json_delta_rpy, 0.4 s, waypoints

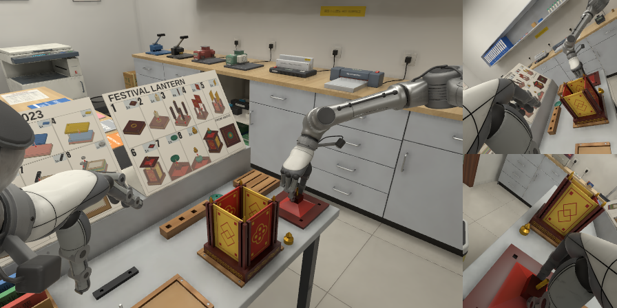R 592 -232 48, 0 1 -100, 0 100 1, 12, tips 15 30 134, 16 70 135, 7 47 76, -11 44 68. L 522 352 304, 17 -29 -94, -48 81 -34, 104, tips 9 10 133, 25 -112 135, 6 -113 135, -11 -113 131. Base. Camera 187 463 584, 63 -64 -45, -72 -69 -2

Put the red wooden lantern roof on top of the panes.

{"right": {"position": {"x": 0.2, "y": 6.6, "z": 87.1}, "rotation": {"roll": 0.1, "pitch": -0.1, "yaw": 0.0}, "grip": 0.00, "thumb": {"thumb_x": 2.9, "thumb_y": 30.8, "thumb_z": -11.8}, "index": {"index_x": 6.1, "index_y": -31.1, "index_z": -12.9}, "middle": {"middle_x": 0.0, "middle_y": 0.0, "middle_z": -4.0}, "ring": {"ring_x": 0.0, "ring_y": 1.0, "ring_z": -5.2}}, "left": {"position": {"x": -0.4, "y": -0.1, "z": 0.3}, "thumb": {"thumb_x": 0.0, "thumb_y": -0.1, "thumb_z": 0.0}, "middle": {"middle_x": 0.0, "middle_y": 0.1, "middle_z": 0.0}, "ring": {"ring_x": 0.0, "ring_y": 0.1, "ring_z": 0.0}}, "base": {"forward": -0.1, "left": 0.0, "turn_left": 0.0}}
